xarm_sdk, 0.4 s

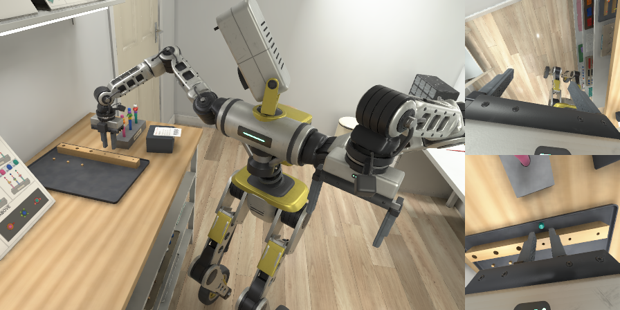R 196 -600 58, 0 0 -100, -42 91 0, 26. L 384 348 374, 0 0 -100, 0 -100 0, 110. Base. Camera 859 404 742, -72 -46 -52, -58 81 10
right.set_servo_cartesian([196.0, -600.4, 58.1, -180.0, -0.1, -155.3])
right.set_gripper_position(204)
left.set_servo_cartesian([384.4, 347.8, 373.9, -180.0, 0.0, 0.0])
left.set_gripper_position(850)
base.move(0.0, 0.0, 0.0)

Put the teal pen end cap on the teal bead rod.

right.set_servo_cartesian([195.6, -603.1, 26.1, -180.0, -0.1, -155.3])
left.set_servo_cartesian([384.4, 347.7, 373.9, -180.0, 0.0, 0.0])
base.move(-0.1, 0.0, 0.0)
